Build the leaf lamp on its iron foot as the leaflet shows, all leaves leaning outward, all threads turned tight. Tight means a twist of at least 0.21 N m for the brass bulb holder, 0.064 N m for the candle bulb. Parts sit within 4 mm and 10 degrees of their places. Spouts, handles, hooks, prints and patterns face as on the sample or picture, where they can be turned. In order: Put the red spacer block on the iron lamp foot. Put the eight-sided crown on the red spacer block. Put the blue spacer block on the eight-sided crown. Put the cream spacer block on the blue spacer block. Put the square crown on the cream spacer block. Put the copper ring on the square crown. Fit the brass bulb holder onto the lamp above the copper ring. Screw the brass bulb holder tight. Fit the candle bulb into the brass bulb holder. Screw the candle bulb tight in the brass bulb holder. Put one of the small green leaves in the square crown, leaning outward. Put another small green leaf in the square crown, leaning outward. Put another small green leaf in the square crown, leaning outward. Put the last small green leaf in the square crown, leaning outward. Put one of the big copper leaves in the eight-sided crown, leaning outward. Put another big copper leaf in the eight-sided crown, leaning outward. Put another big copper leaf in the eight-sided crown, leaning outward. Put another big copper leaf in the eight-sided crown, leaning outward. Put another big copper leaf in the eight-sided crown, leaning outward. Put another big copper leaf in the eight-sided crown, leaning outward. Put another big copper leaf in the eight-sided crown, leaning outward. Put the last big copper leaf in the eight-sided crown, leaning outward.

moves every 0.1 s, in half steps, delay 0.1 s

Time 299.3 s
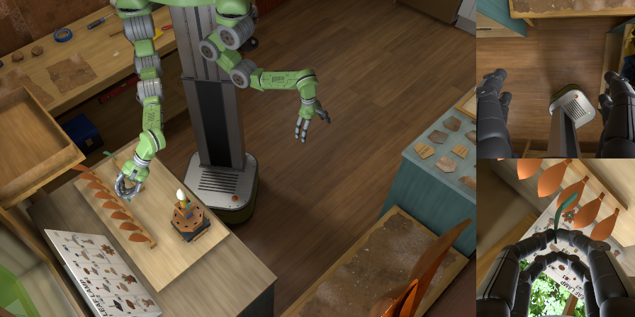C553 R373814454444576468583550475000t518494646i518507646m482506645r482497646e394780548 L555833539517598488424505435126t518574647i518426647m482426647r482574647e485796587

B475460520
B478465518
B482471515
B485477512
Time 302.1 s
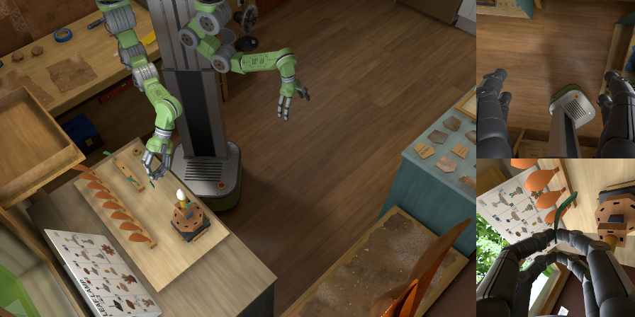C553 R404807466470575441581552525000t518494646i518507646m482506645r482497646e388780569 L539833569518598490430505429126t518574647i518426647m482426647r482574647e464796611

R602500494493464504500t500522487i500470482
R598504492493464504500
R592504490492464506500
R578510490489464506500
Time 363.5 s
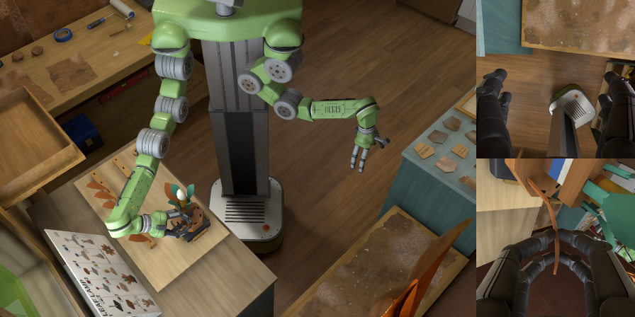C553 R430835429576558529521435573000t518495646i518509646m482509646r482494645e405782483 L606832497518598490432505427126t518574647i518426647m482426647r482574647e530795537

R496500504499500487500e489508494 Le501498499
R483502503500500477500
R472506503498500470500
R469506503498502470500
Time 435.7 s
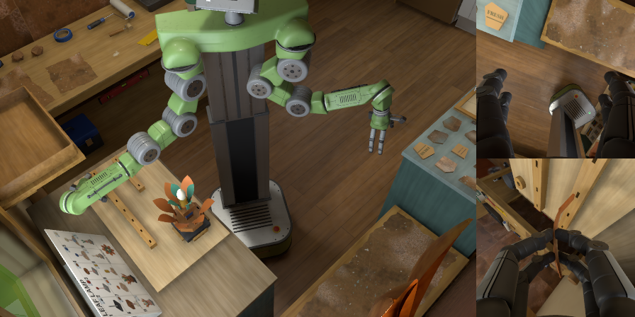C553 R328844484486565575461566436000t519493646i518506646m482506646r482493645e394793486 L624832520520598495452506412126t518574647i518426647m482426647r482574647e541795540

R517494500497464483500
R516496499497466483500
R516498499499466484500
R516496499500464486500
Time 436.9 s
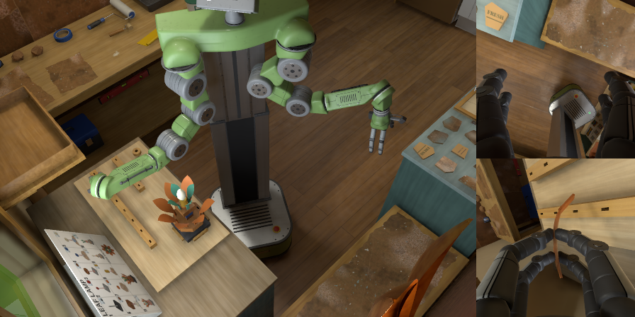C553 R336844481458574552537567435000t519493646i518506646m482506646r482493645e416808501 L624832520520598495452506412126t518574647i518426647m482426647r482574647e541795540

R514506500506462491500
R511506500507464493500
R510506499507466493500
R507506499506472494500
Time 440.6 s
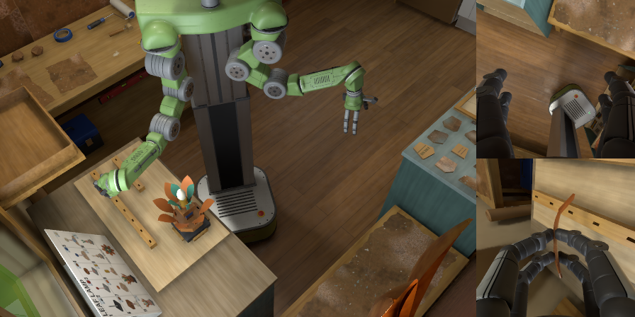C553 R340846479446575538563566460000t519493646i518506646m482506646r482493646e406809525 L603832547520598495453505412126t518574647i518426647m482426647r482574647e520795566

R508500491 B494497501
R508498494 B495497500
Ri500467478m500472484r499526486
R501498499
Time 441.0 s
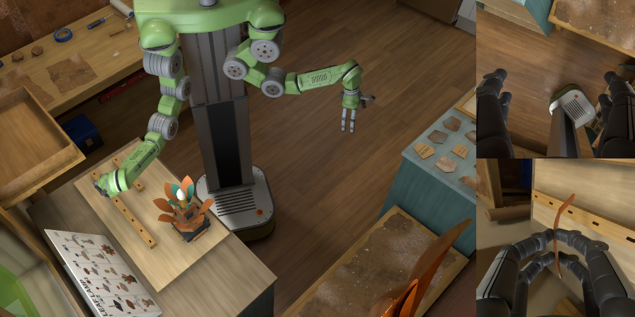C553 R340846479446575538563566460000t519493646i518506646m482506646r482493646e404808526 L601832549520598495453505412126t518574647i518426647m482426647r482574647e518795568

hold
hold
hold
hold
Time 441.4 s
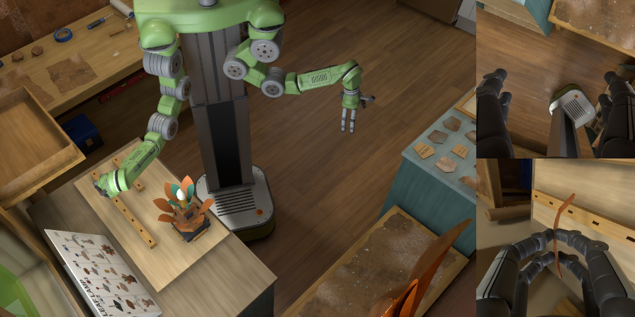C553 R340846479446575538563566460000t519493646i518505646m482506646r482492646e404808526 L601832549520598495453505412126t518574647i518426647m482426647r482574647e518795569

hold
R513474496500492503500
R530450481501484504500
R554438466503478506500
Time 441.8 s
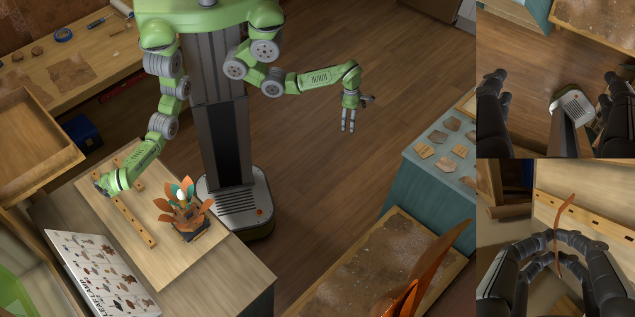C553 R342843478443574536564567462000t519493646i518505646m482506646r482492646e404808526 L601832549520598495453505412126t518574647i518426647m482426647r482574647e518795569

R572444456503474506500
R586448450501470507500
R590452451500470506500
R592454456500470506500
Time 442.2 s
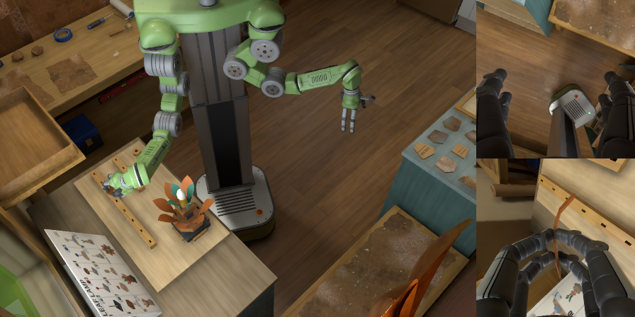C553 R357832468434571525566571476000t519493646i518505646m482506646r482492646e409805526 L601832549520598495453506412126t518574647i518426647m482426647r482574647e518795569

R592454461500470506500
R595454470499468504500
R597452475497468503500
R599452485496466501500e524480521 Le500502500
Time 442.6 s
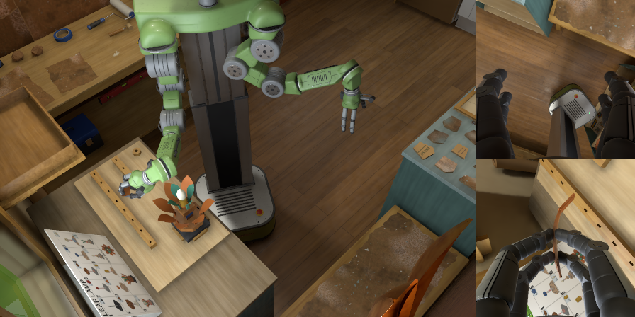C553 R376822460427568509567573490000t519493646i518505646m482506646r482492646e415803527 L601832549520598495453506412126t518574647i518426647m482426647r482574647e517795569

R598450492494464500500
R593452502494462500500
R589456512493462499500
R581458521491462494500
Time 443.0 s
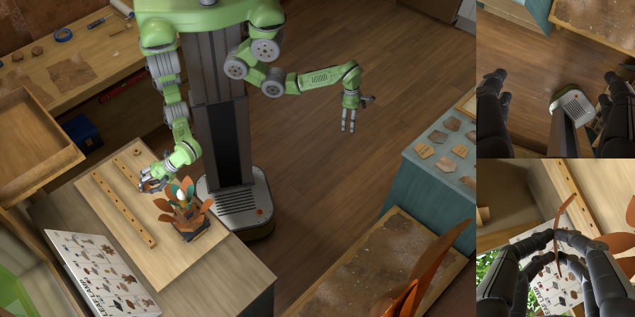C553 R396812458427567488567574505000t519493646i518505646m482506646r482492646e419800532 L601832549520598495453505412126t518574647i518426647m482426647r482574647e518795569

R574462528491464492500e497506542
R565468534491464492500
R561474538491464492500
R558478538490464490500t500524485i499467477m499473484r499525486
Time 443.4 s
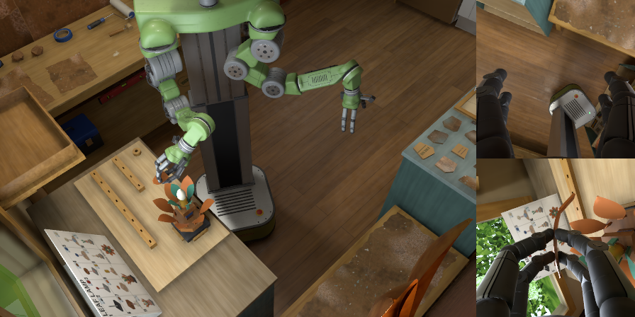C553 R412805463436569465567572518000t519493646i518505646m482506646r482492646e419801541 L601832549520598495453506412126t518574647i518426647m482426647r482574647e518796569

R557486539491464489500
R555496538491464486500
R554504536491466486500
R554514531491466486500
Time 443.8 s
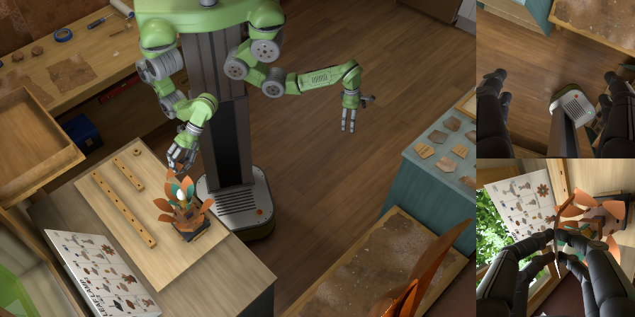C553 R424803470454570446567568531000t519493646i518506646m482506646r482492646e414803551 L601832549520598495453505412126t518574647i518426647m482426647r482574647e518796569

R551520525491466486500
R547526515491466486500
R542530503490464484500e465536530 Le500498500
R534534491489464486500
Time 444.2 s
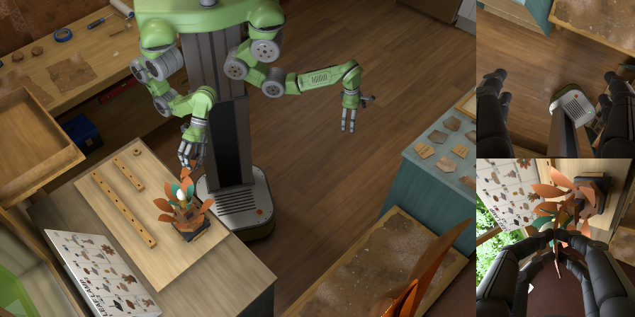C553 R435807474475570433564564542000t519493646i518506646m482506646r482492646e406807558 L601832549520598495453505412126t518574647i518426647m482426647r482574647e518796569

R527532481489466486500
R517526477489470489500
R508522477490472490500
R501524484491478492500
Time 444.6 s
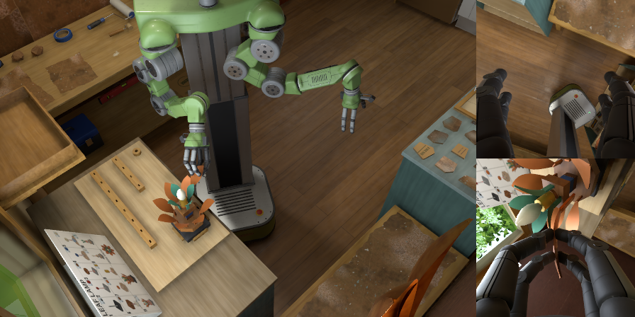C553 R441813470498565424559562552000t519493646i518506646m482506646r482492646e400813565 L601832549520598495453505412126t518574647i518426647m482426647r482574647e518795569

R499532490494486494500
R497556497497494497500
R499574499499498499500
R499574501
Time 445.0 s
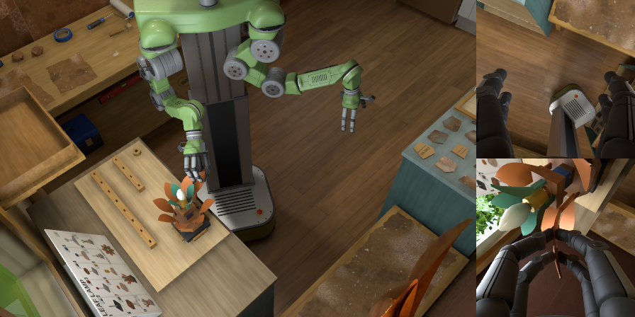C553 R442822468507563422556562555000t519493646i518506646m482506646r482492646e398814573 L601832549520598495453505412126t518574647i518426647m482426647r482574647e518795569

R499558501
R499532501
R499512501
hold
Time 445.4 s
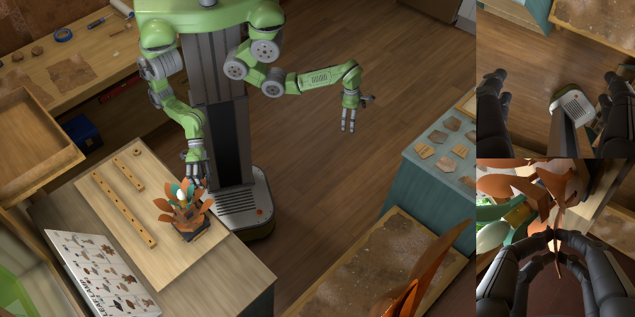C553 R442832468507562422556562555000t519493646i518506646m482506646r482492646e395815577 L601832549520598495453505412126t518574647i518426647m482426647r482574647e518795569

hold
R499504499499498501500
R499508499499496501500
R499508499497496500500i500466476r499525487
R499508501
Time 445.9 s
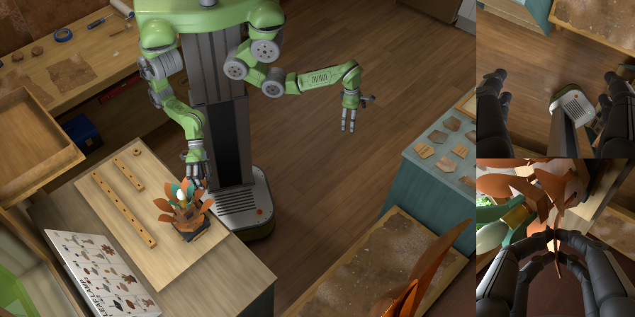C553 R442833468507562422555563555000t519493646i518506646m482506646r482492646e395815578 L601832549520598495453505412126t518574647i518426647m482426647r482574647e518795569

R499510501
R499510501
R500506500
hold
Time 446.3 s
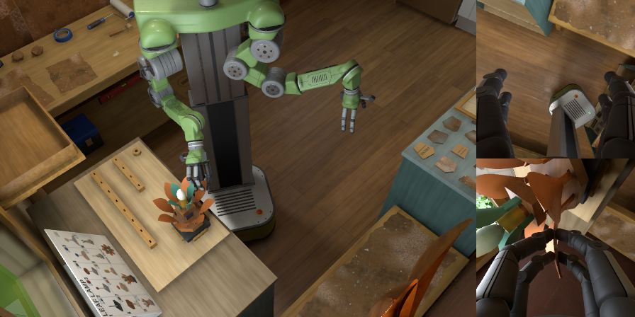C553 R442835468508561421555563555000t519493646i518505646m482506646r482492646e395815579 L601832549520598495453505412126t518574647i518426647m482426647r482574647e518795569

hold
hold
R497508500
R499518499
R499520499
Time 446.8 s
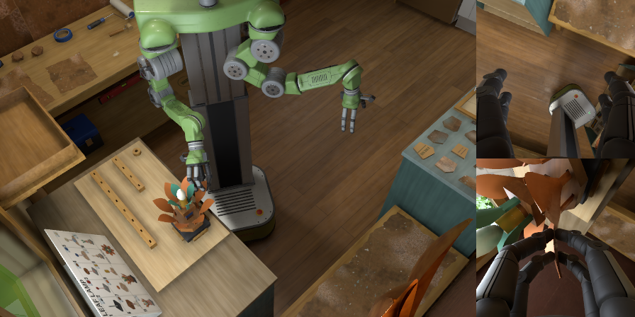C553 R442836468508561421555563555000t519493646i518505646m482506646r482492646e395815579 L601832549520598495453505412126t518574647i518426647m482426647r482574647e518795569

R500516500t500519490i500473484m500479489r500519491
Rt500507497i500490496m500493497r500507498
R499504501t500499500i500501500m500501500r500499500
Rt500499500i500501500m500501500
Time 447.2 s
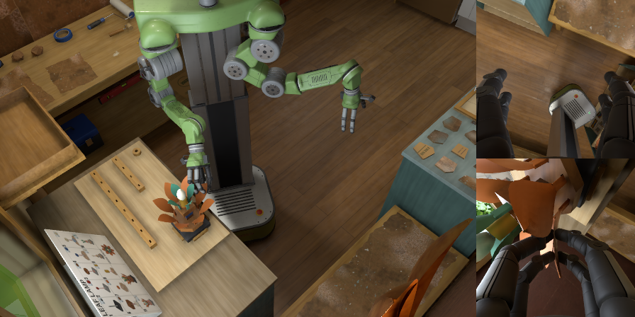C553 R442839468508561421555563555000t519492646i518506646m482506646r482492646e394815580 L601832549520598495453505412126t518574647i518426647m482426647r482574647e518795569

Rt500499499i500502499m500501499r500499499
Rt500498499m500502499r500498499
Rt500495500i500507500m500507500r500495500
Rt500493500i500509500m500509500r500493500
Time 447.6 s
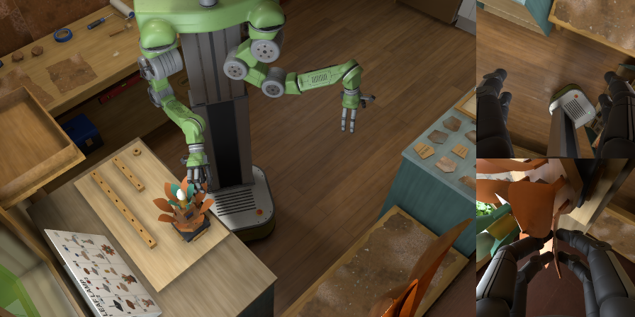C553 R442839468508561421555563555003t519490646i518508646m482508646r482489646e394815580 L601832549520598495453505412126t518574647i518426647m482426647r482574647e518795569

Rt500496501i500507501m500506501r500496501
Rm500503500
hold
hold
hold
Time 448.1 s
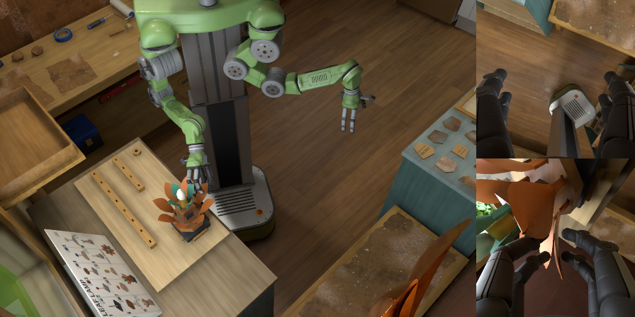C553 R442839468508561421555563555016t519484647i518516647m482516646r482484647e394815580 L601832549520598495453505412126t518574647i518426647m482426647r482574647e518795569

R511482511
R526462522t500497500i500502500m500503500r500497500
R538442535t500492500i500508500m500508500r500492500
R540430537t500488500i500512500m500512500r500488500
R520424520i500510500
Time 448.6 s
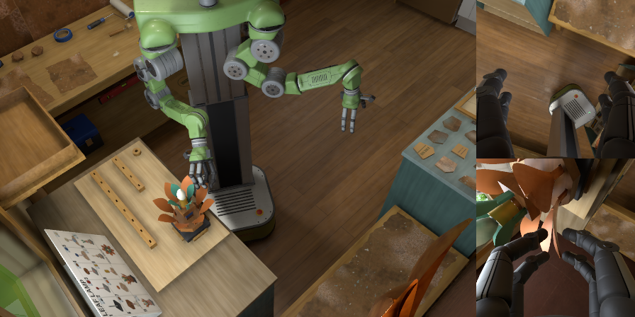C553 R446833472508561421555563555021t519481647i518518647m482518646r482482647e391814576 L601832549520598495453505412126t518574647i518426647m482426647r482574647e518795569

R494422494
R473416476
R467410470
R472402475e559498466
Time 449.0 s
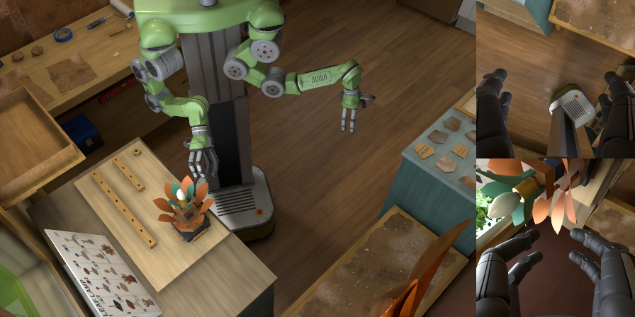C553 R447817472508561421555563555040t519472647i518528647m482528646r482472647e394813571 L601832549520598495453505412126t518574647i518426647m482426647r482574647e518795569

R479400482
R486400489
R491408494
R497424497
